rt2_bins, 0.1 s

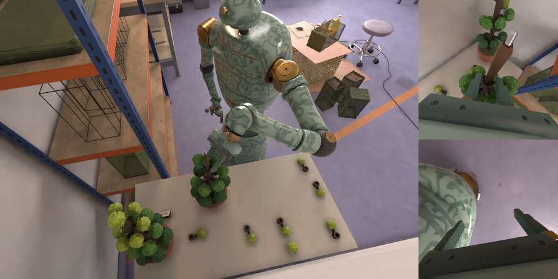R 27 -284 341, 0 1 -100, -1 -100 -1, 110. L 564 305 1045, 73 1 -68, 1 -100 0, 31. Base. Camera 760 583 1715, -33 -45 -83, -76 65 -5

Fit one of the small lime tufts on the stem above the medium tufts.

0 128 128 128 128 128 128 0 119 134 134 128 128 137 183 128 128 128
